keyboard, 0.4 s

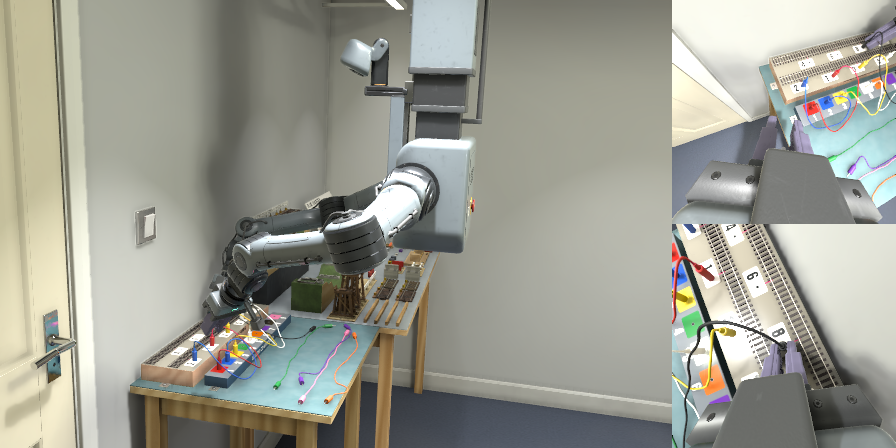R -343 669 1859, -26 85 -47, -87 0 49, 10. L -275 541 1429, -46 76 45, 70 0 71, 22. Base. Camera 735, 1 20 98, 100 -3 0

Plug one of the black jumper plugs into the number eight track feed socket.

R> d2 f9 x10
